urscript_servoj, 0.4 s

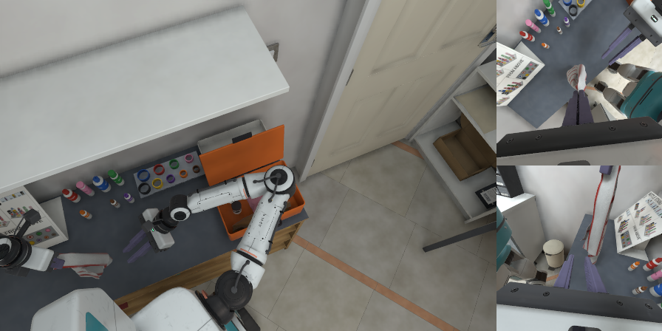R joints 96 68 -106 133 112 -30 -34, 360 -55 211, 13 81 -57, 99 -16 0, 27. L joints 136 22 -109 91 132 -91 10, 413 82 367, 0 0 -100, -79 -61 0, 2. Torso joints 357. Base. Camera -14 -242 1281, 31 -26 -91, -65 -76 -1
servoj([1.6758, 1.1923, -1.8517, 2.3182, 1.9569, -0.5215, -0.5910]) # right
rq_move(202) # right
servoj([2.3773, 0.3788, -1.9110, 1.5880, 2.3053, -1.5848, 0.1661]) # left
rq_move(251) # left
set_torso([0.357])
set_base([0.000, 0.000, 0.0000])

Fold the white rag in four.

servoj([1.6376, 1.1804, -1.8424, 2.2847, 1.9892, -0.5053, -0.6511]) # right
servoj([2.4143, 0.3657, -1.9469, 1.6023, 2.3429, -1.5580, 0.4643]) # left
rq_move(249) # left
set_base([0.000, 0.000, 0.0002])
